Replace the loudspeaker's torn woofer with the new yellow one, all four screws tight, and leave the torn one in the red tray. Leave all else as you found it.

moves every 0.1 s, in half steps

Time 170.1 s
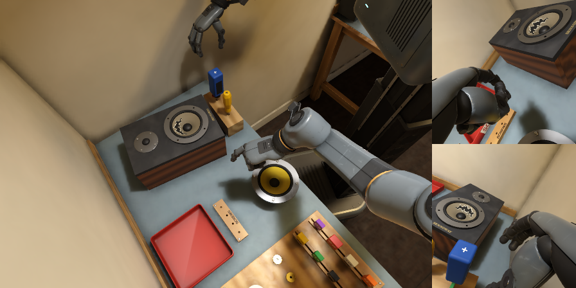C562 R479667434503597475411491456065t517506623i527587625m506587625r484587621e582641483 L513685334500600500600500508000t537421594i530387619m506460567r487463565e564585266

Lr500500494
L498500502t499501500r500499495
L495500505498502500500
L484498511496508501500e493508505
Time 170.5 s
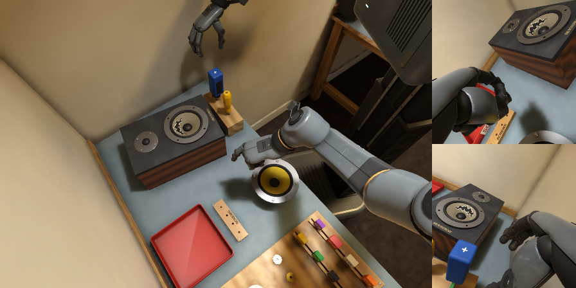C562 R479667434503597475411491456065t517506623i527587625m506587625r484587621e582641483 L512685335500600499600500506000t536422594i529390621m506460565r487462559e563586266

L473496519494512501500e493522507
L462496527492516503500e490534512
L453492534490520504500e486536515
L446488540488522502500e487544516
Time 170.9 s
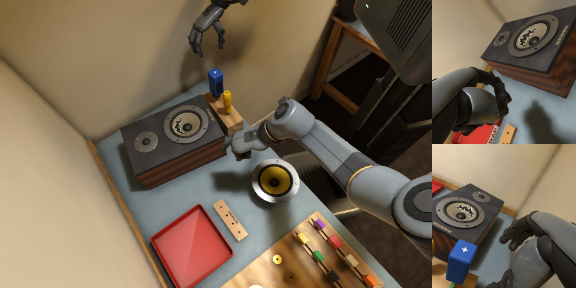C562 R479667434503597475411491456065t517506623i527587625m506587625r484587621e582641483 L503684341498600493600502493000t535422594i529390621m506460564r487462559e561592269

L438484543490522502500e489554520
L434480544490524504500e490558524
L430474540492524503500e494562525
L430472532494522501500e499566529
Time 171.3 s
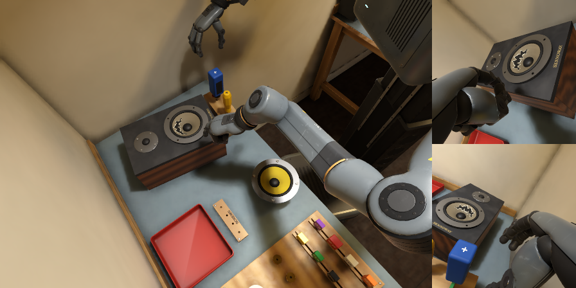C562 R479667434503597475411491456065t517506623i527587625m506587625r484587621e582641483 L488679350495599487597502475000t535422594i529390621m506460564r487462559e558604274

L433472522496520499500e503568532
L437474511500518498500e508566533
L441478500501516496500e514566532
L451486486503514495500e516562532
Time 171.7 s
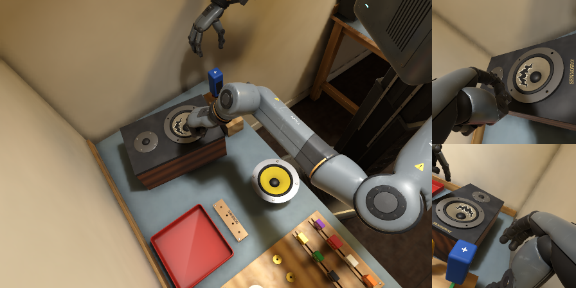C562 R479667434503597475411491456065t517506623i527587625m506587625r484587621e582640483 L475674352497599488593499463000t535422594i529390621m506460564r487462559e560618281

L459494475505514495500e522558531
L466502467507512495500e523552529
L476508464510510496500e523544527
L484512464510508496500e522540523
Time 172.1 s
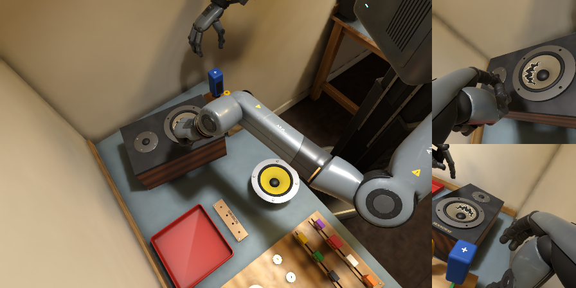C562 R479667434503597475411491456065t517506623i527587625m506587625r484587621e582641483 L468675346500600495589498455000t535422594i529390621m506460564r487462559e564629288

L490514467508506497500e518532519
L493514473506504497500e515524516
L497510480504502499500e512516512
L500506490502502500500e507508507
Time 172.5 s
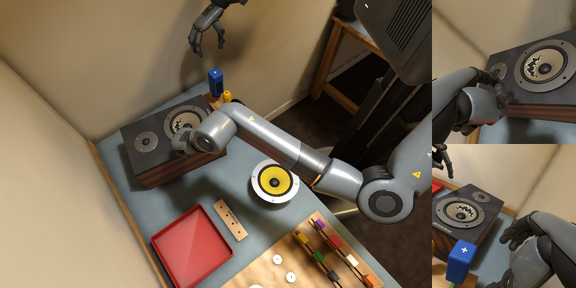C562 R479667434503597475411491456065t517506623i527587625m506587625r484587621e582641483 L466678341502600499588498452000t535422594i529390621m506460564r487462559e567635291

L499502496
hold
hold
R500500498t500501500r500499500 L500500502
R497500492502504498500t500507500i499494500m500494500r501494500 L500504502
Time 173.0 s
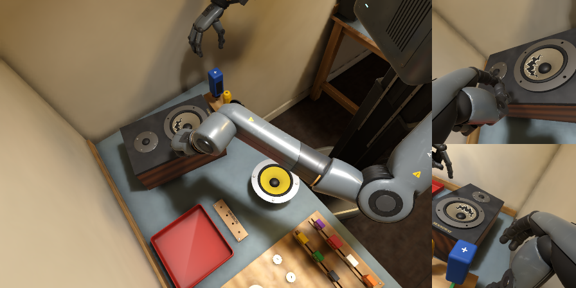C562 R479667434503597475411491456064t517506623i527587625m506587625r484587621e582641483 L466678340502600499588498452000t535422594i529390621m506460564r487462559e567635291

R493500483505508495500t500511500i499489500m500489500r501489500 L500512502496500501500
R484500466511514494500t500505500i500498500m500499500r500495500 L501522504492500499500
R478500453515520491500t501515498i500493499m500496499r500496500 L501530508492500499500
R474500444516522489500t500502500i500497500m500496500r500497500 L500532510490500500500
